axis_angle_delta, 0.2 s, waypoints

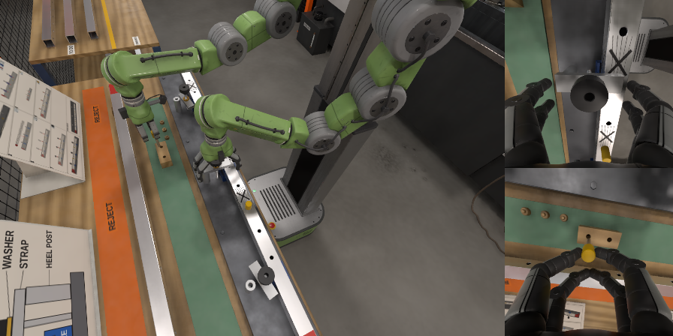R 611 -134 99, 0 0 -100, -18 98 0, 14, tips 19 -15 146, 18 15 146, -18 6 146, -18 -4 146. L 435 75 84, 0 0 -100, -100 0 0, 112, tips 18 64 147, 18 -64 147, -18 -64 147, -18 64 147. Base. Camera 560 504 752, -29 -48 -83, -91 41 8

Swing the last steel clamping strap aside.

right position: -0.4 -0.1 -0.4; gripper: 0.0; thumb: 0.0 1.3 -0.6; index: 0.0 -1.9 -0.9; middle: 0.0 -1.7 -0.9; ring: 0.0 1.8 -1.0
left position: 0.0 0.0 0.0; gripper: 11.2; thumb: 0.0 0.0 -0.1; index: 0.0 0.0 0.0; middle: 0.0 0.1 0.0; ring: 0.0 -0.1 0.0
base: 0.0 0.0 0.0
